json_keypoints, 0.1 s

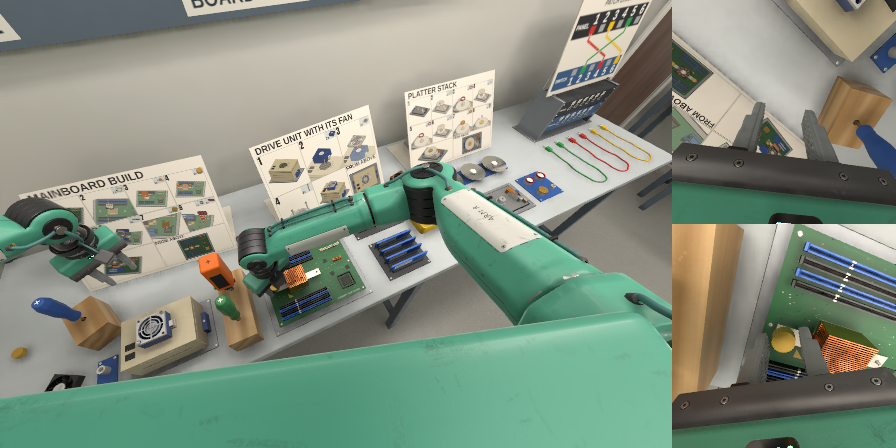R 427 123 899, 1 0 -100, 73 -68 1, 33. L 467 478 1000, -1 1 -100, -75 66 1, 42. Base. Camera 128 -6 1582, 58 -8 -81, -13 -99 0
{"right": {"points": [426.1, 123.9, 1018.5, 407.7, 141.4, 898.3, 446.2, 105.2, 898.8]}, "left": {"points": [467.4, 476.8, 1119.5, 443.6, 498.2, 999.8, 489.6, 457.3, 999.2]}, "base": [0.0, 0.0, 0.000]}

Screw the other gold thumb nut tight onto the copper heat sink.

{"right": {"points": [426.3, 125.2, 1018.6, 421.2, 132.6, 898.5, 432.6, 116.1, 898.7]}, "left": {"points": [467.6, 476.9, 1119.5, 443.7, 498.3, 999.8, 489.7, 457.3, 999.2]}, "base": [-0.1, -0.1, 0.000]}
